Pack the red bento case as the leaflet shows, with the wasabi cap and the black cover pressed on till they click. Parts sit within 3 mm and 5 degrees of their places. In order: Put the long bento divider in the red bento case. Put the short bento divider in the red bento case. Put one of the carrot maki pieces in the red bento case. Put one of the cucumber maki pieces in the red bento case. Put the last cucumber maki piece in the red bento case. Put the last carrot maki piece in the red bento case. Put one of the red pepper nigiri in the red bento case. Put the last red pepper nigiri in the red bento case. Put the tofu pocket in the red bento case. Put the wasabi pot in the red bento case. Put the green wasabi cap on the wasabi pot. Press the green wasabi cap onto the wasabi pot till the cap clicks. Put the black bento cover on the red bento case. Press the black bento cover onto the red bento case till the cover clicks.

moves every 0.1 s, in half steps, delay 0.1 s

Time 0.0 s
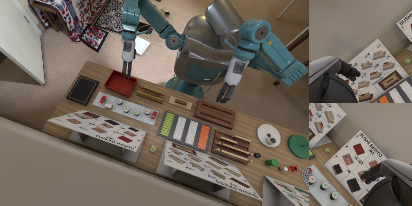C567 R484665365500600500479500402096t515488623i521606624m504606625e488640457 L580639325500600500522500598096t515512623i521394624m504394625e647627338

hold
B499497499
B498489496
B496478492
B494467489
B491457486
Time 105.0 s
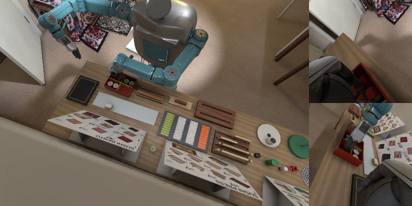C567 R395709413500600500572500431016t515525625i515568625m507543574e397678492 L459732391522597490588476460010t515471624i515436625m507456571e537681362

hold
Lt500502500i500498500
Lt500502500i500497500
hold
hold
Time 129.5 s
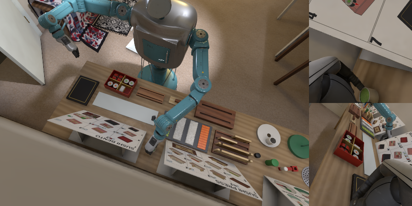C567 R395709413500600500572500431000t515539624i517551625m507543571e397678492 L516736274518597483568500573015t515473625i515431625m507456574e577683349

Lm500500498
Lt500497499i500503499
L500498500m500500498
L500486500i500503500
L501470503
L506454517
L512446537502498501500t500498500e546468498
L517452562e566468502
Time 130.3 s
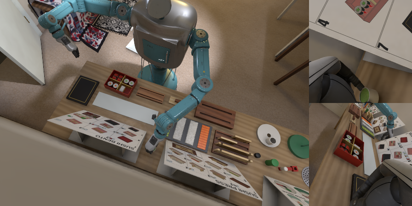C567 R395709413500600500572500431000t515539624i517551625m507543571e397678492 L516730276518597483568500573014t515473624i515431626m507456572e579681348

L521464585e573476504
L518472599e569482509
L507478605500502500500e554486510
L483484605503506499500e524488505
L462494599503510497500e498492499
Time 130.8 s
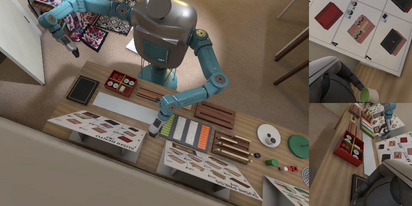C567 R395708413500600500572500431000t515539624i517551625m507543571e397678492 L520721298517597483568501573014t515473625i515431626m507456572e596675350

L445498594503514497500e470494495
L437498592503514497500e460494493
L433498590503514497500e447494493
L434500588503514497500e440494494
L434500588503512497500e435494497
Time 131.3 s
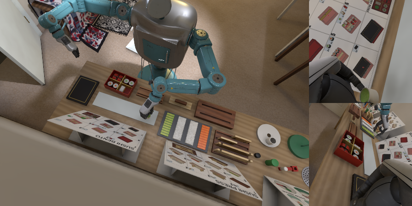C567 R395709413500600500572500431000t515539624i517551625m507543571e397678492 L506719322518597483576498565014t515473625i515431626m507456572e589673349

L434500588503512497500e432494500
L434500588503514497500e428494503
L435500586503514497500e427494506
L435500586503514499500e423496511
L435500586503512499500e421496515
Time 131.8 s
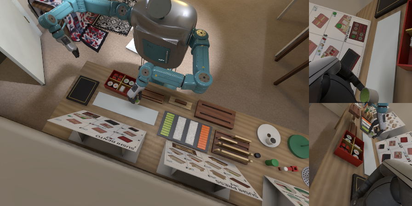C567 R395709413500600500572500431000t515539624i517551625m507543571e397678492 L489719346519597483583494556014t515473625i515431626m507456572e571671349

L443506577503512499500
L452510565503510499500
L461512552503508499500
L469512542501506498500
L483510523500504500500
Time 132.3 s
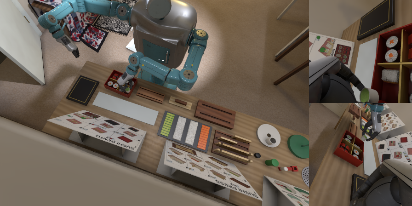C567 R395709413500600500572500431000t515539624i517551625m507543571e397678492 L474721364518597483588492547014t515473625i515431626m507456572e554672353

hold
hold
hold
L502512501
L504526501501502498500
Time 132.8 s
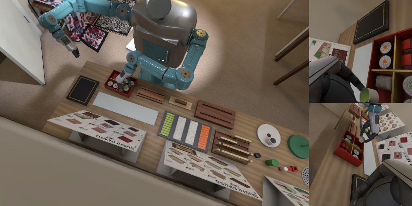C567 R395709413500600500572500431000t515539624i517551625m507543571e397678492 L472722367518597483588492546014t515473625i515431626m507456572e551672354

L502536501
L500536500
L500534500
L503530499e499510502
L503524499
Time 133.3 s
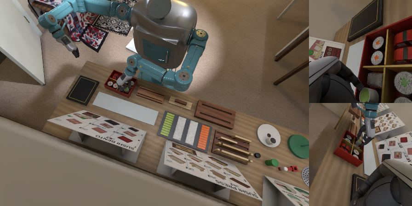C567 R395709413500600500572500431000t515539624i517551625m507543571e397678492 L472730368519597483589491545014t515473625i515431626m507456572e551677354

L503516499
hold
hold
hold
L500500500498500499500t500498500i501502500
L500500500t500499500i500501500
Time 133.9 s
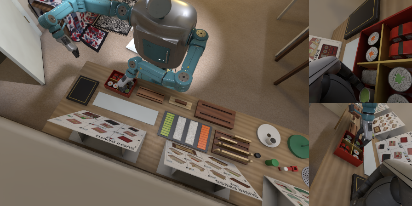C567 R395709413500600500572500431000t515539624i517551625m507543571e397678492 L473734367519597483589491545014t515473625i515431626m507456572e552679354

Lt500501500i500499500
hold
Lt500502500i500498500
Lt500503500i500497500
Lt500503500
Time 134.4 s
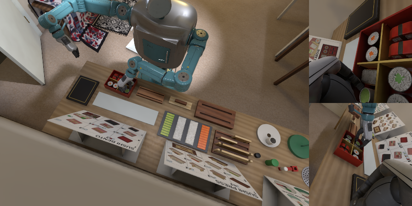C567 R395709413500600500572500431000t515539624i517551625m507543571e397678492 L473734367519597482589491545016t515474625i515430626m507456572e551678354

Lt500504500
hold
hold
L500496500t499503500
L500480500t499503500
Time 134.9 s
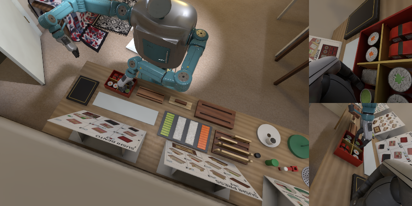C567 R395709413500600500572500431000t515539624i517551625m507543571e397678492 L473734367519597482589491545019t516476624i515428626m507456572e551678354

L502464501t499503500
L511462504t498503500i499499500
L519468507
L515480506t499501500i500501500m500500501
Lt500499500
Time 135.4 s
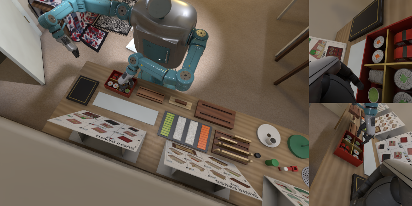C567 R395709413500600500572500431000t515539624i517551625m507543571e397678492 L475727368519597482589491545022t514479624i515427626m507456572e553675353

Lt501498500m500500502
hold
L500498500500498500500t501501500i500498500
L503482499499488502500t500505500i500495500
L505464493499478504500m499500501
L515456482497472503500
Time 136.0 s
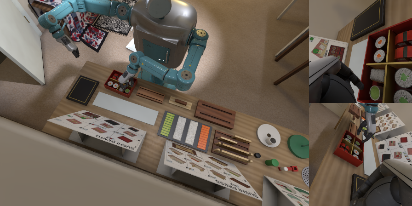C567 R395709413500600500572500431000t515539624i517551625m507543571e397678492 L476724368519597483587491548023t515479624i515426626m507456574e553673353

L526458471497468503500e511470498
L534462462497466503500e522474493
L536466456497466503500e526478493
L539468455497466503500
L539466455496468505500
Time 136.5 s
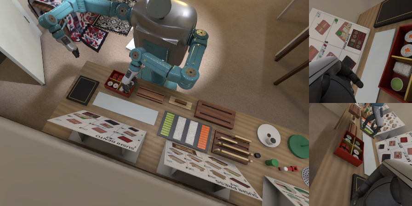C567 R395709413500600500572500431000t515539624i517551625m507543571e397678492 L483714361520597486570496571028t515483624i515423626m506456574e556667353

L534472462497472503500
L525480469497478501500
L513488483497486501500
L504496495
hold
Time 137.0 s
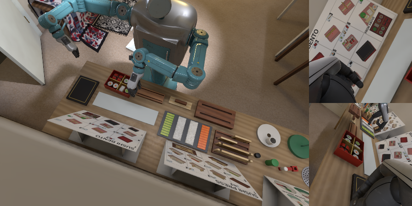C567 R395709413500600500572500431000t515539624i517551625m507543571e397678492 L490708352520597488552500585028t515483624i515423626m506456574e562664351

hold
hold
hold
B500505500
B500514500
B500525500
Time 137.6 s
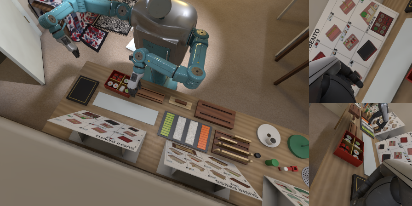C567 R396709413500600500572500431000t515539624i517551625m507543571e398678492 L491708352521597487552500585028t515483624i515423626m506456574e562664351

B500534500
B500543500
B501550500
B501557500
B500561500
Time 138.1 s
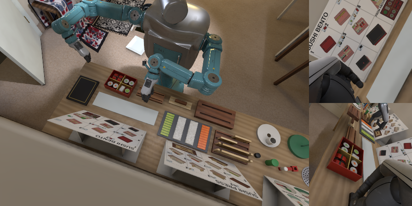C567 R416709403500600500572500431000t515539624i517551625m507543571e416678484 L512708342521597488552500585028t515483624i515423626m506456574e580664343

B500565500
B501567500
B501567500
B500566500
B500563500
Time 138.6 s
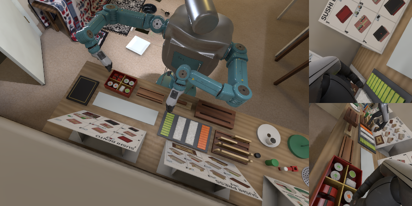C567 R450709388500600500572500431000t515539624i517551625m507543571e448678469 L545708327521597488552500585028t515483624i515423626m506456574e613664329

B500559500
B501554500
B501547500
B500539500
B500531500
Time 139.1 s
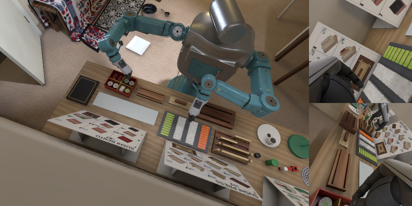C567 R477709376500600500572500431000t515539624i517551625m507543571e477678456 L573708315520597488552500585028t515483624i515423626m506456574e642664316

B500521500
B500511500
L497500501
hold
hold
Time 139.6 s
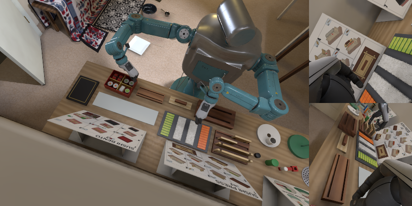C567 R484709373500600500572500431000t515539624i517551625m507543571e486678452 L580708312520597488552500585028t515483624i515423626m506456574e651664312

hold
hold
L523500485
L548498469
L574498451
L586498443
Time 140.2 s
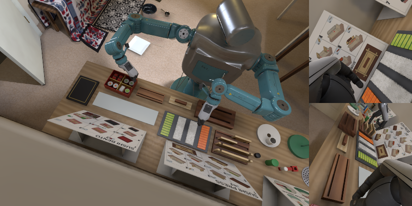C567 R484709374500600500572500431000t515539624i517551625m507543571e486678452 L585708309521597487552500585028t515483624i515423626m506456574e657665311

L594498438e610504497
L595496436e609504505
L597496436e608506513
L596498438
L594498438
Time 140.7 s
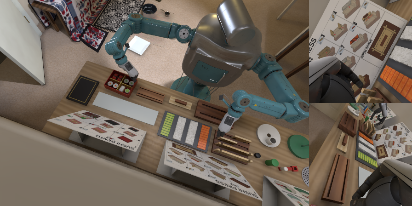C567 R484709373500600500572500431000t515539624i517551625m507543571e486678452 L609707293520597488552500585028t515483624i515423626m506456574e685667311

L594498438
L597498436
L597498436
L594496438e569506539
L593498435e560500540
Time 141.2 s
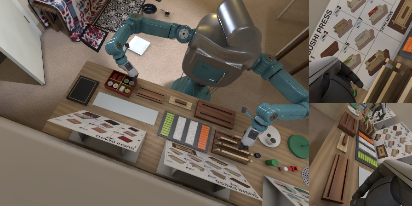C567 R484709373500600500572500431000t515539624i517551625m507543571e486678452 L635706277520597488552500585028t515483624i515423626m506456574e708671319

L585502428
L574504419
L547514411
L520520403
L496524404
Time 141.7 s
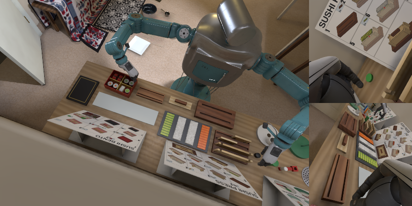C567 R484709373500600500572500431000t515539624i517551625m507543571e486677452 L655707257520597488552500585028t515483624i515423626m506456574e716672325

L480528407
L473536415
L472546423
L472554438e438514472
L474560451
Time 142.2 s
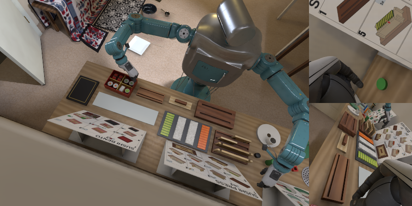C567 R484709373500600500572500431000t515539624i517551625m507543571e486677452 L652716233520597489552499585028t515483624i515423626m506456574e700675315

L477554464
L482546474498502499500
L488526487
hold
hold
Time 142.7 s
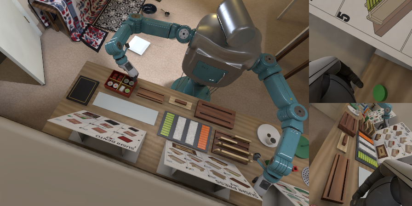C567 R484709373500600500572500431000t515539624i517551625m507543571e486678452 L647728224521597488553499585028t515483624i515423626m506456574e689680311

hold
hold
hold
L494518493
L489536489
L487544489
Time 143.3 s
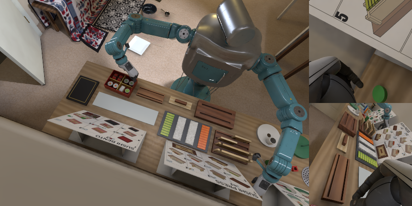C567 R484709374500600500572500431000t515539624i517551625m507543571e486678452 L647729224521597487553500585028t515483624i515423626m506456574e688680311

L491538490
L496532494
L497524497
L498514499
L500506500
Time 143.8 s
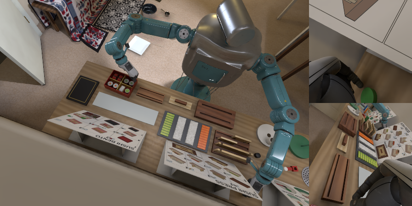C567 R484709373500600500572500431000t515539624i517551625m507543571e486678452 L644739222521597488553500585028t515483624i515423626m506456574e683685310

hold
Li500500499
Lt500496500i500504499
Lt500494500i500506500
Li500504500
Lt501495500i500504500
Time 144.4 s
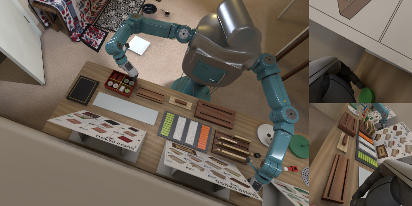C567 R484709374500600500572500431000t515539624i517551625m507543571e486678452 L644739222521597487553500585024t514480624i515427625m506457574e683685310

Lt501495500i500505500
hold
Lt501495500i500505500
Lt501498499i501502499
Lm500500498
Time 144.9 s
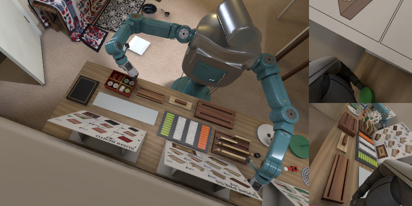C567 R484709374500600500572500431000t515539624i517551625m507543571e486678452 L644739222521597487553500585019t515477625i515429626m506457574e683685310

hold
L502500501i500502500
L502488501
L502470501
L505448504
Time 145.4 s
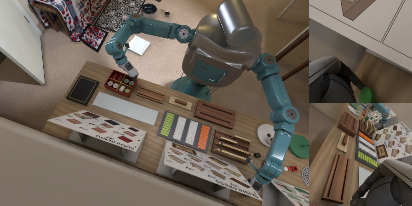C567 R484709373500600500572500431000t515539624i517551625m507543571e486678452 L645738222521597487553500585019t515477624i515429625m506457572e683685310

L510434512
L515422523e540460507
L519418533e551458513
L525418548e561462519
L528422562
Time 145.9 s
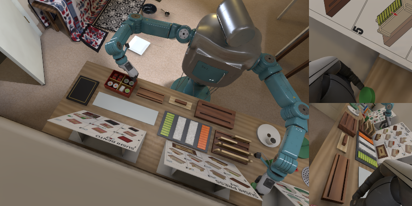C567 R484709373500600500572500431000t515539624i517551625m507543571e486678452 L648719228521597487553500585019t515477624i515429625m506457572e692676312

L528436577
L528452590
L526470600
L522484605
L504494607
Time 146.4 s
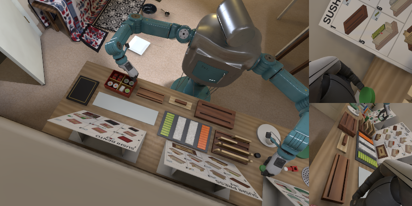C567 R484709373500600500572500431000t515539624i517551625m507543571e486678452 L655706250521597486553501585019t515477624i515429625m506457572e711672321

L483498605502504501500e539492532
L457500597503512499500e511492511
L435502586505518498500e488494491
L418506576505520498500e467494475
L410504566505520498500e455492466
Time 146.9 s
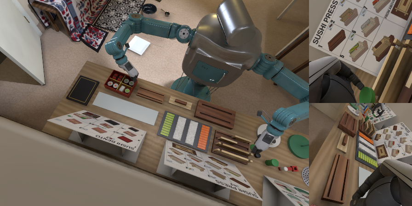C567 R484709373500600500572500431000t515539624i517551625m507543571e486678452 L645705275520597486560499580019t515477624i515429625m506457572e719671327

L409502564503518497500e446490462
L409502564503518497500e440490462
L410502566503518499500e436488465
L410506566503520499500e429488467
L410508562503520499500
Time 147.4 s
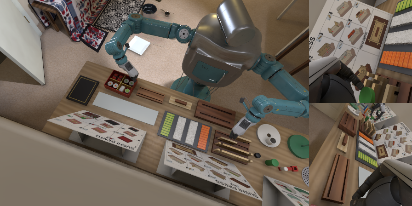C567 R484709373500600500572500431000t515539624i517551625m507543571e486678452 L622706292520597484573496568019t515477624i515429625m506457572e704668317

L411512560503518497500
L413518555503518497500
L415524549503518499500
L417530543503516499500e421502487
L420532540503516499500
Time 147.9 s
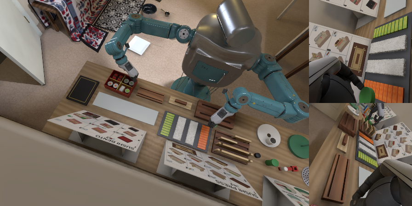C567 R484709373500600500572500431000t515539624i517551625m507543571e486678452 L598710307520597483583493555019t515477624i515429625m506457572e682668310

L434526533502514501500
L452520525502510501500
L474510512500506500500
hold
hold
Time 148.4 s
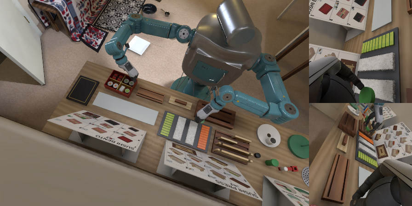C567 R484709373500600500572500431000t515539624i517551625m507543571e486678452 L585716313519597482588491547019t515477624i515429625m506457572e667669309

hold
L500500500 B500498500
B500492500
B499483500
B499475499
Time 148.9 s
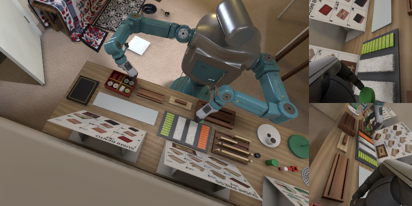C567 R482708374500600500572500431000t515539624i517551625m507543571e485678453 L583716314519597482588491547019t515477624i515429625m506457572e666669310

B499467499
B499460499
B499453500
B499447499
B498442499
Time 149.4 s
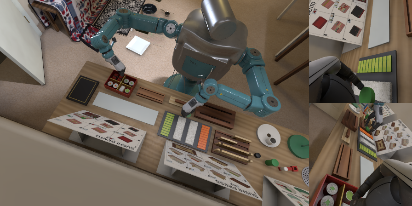C567 R463709384500600500572500431000t515539624i517551625m507543571e468678461 L564716323519597482588491547019t515477624i515429625m506457572e648669318

B498438499
B498434499
B498432499
B498431499
B498431499
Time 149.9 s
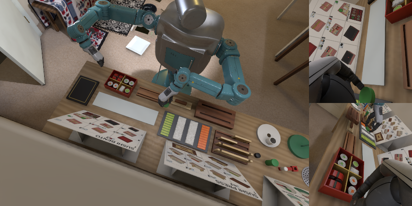C567 R430709400500600500572500430000t515539624i517551625m507543571e436678477 L531716339519597482588491546019t515477624i515429625m506457572e616669332

B498432499
B498434499
B498436499
B498440499
B498446499
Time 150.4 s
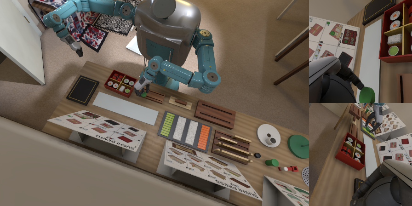C567 R397709416500600500572500430000t515539624i517551625m507543571e403678494 L497716355519597482588491546019t515477624i515429625m506457572e582669348

B498452499
B499458499
B499464500
B499472500
B499481500
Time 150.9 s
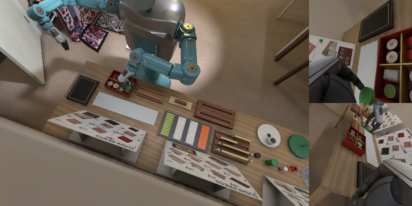C567 R375709427500600500571500430000t515539624i517551625m507543571e380678505 L475716365519597482588491546019t515477624i515429625m506457572e559669359

B500489500
hold
hold
hold
hold
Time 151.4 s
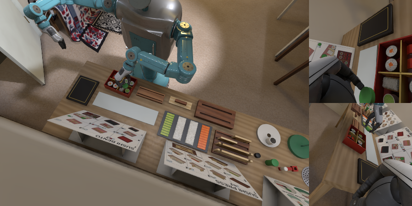C567 R372709429500600500571500430000t515539624i517551625m507543571e375678508 L472716367519597482588491546019t515477624i515429625m506457572e554669362

hold
L502522501
L504542501500498500500
L506550502
L504544501
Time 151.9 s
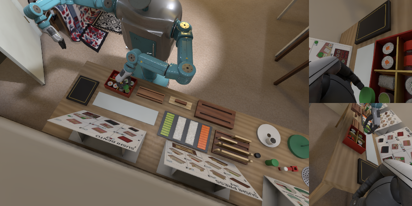C567 R372709429500600500571500430000t515539624i517551625m507543571e375678508 L472721367519597482588491547019t515477624i515429625m506457572e554672362

L502526501
L502510501
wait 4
L501500498
hold
hold
hold
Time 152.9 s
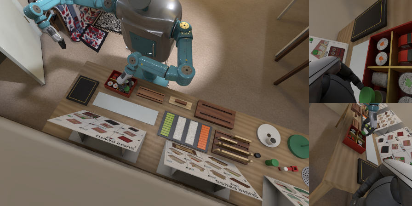C567 R372709429500600500571500430000t515539624i517551625m507543571e375678508 L473726367519597482588491547019t515477624i515429625m506457572e554675362

L500510500
L502522501502498501500
L502528501
L500526500
L500520500
L500514500
